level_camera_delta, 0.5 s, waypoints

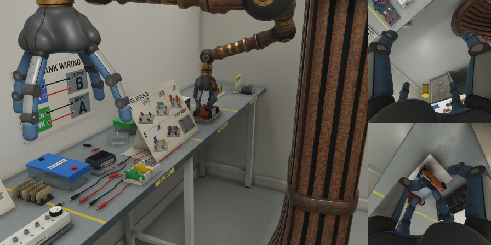R 105 621 1930, -5 100 5, -88 -7 47, 24, tips 0 -21 180, 72 0 179, 0 23 180, -59 0 179. L -213 203 625, 0 100 0, 27 0 96, 195, tips 0 110 179, 110 0 179, 0 -110 179, -110 0 179. Base. Camera 702, -1 35 94, 100 2 0

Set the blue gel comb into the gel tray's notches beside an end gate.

R500500500500500500508t500496498i499500500m500505500r501500500 L500500500 B500500500
